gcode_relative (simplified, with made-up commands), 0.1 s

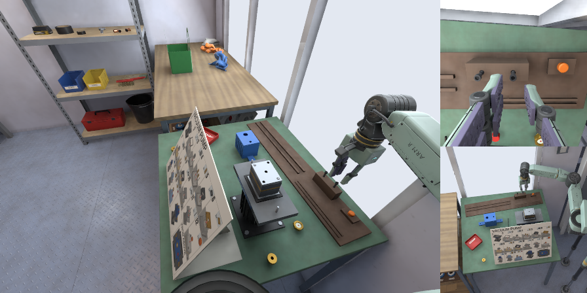R 617 -395 119, 0 1 -100, -95 -31 0, 26. Base. Head 0 42. Camera 240 0 585, 74 0 -67, 0 -100 0

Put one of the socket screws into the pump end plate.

G4 P0
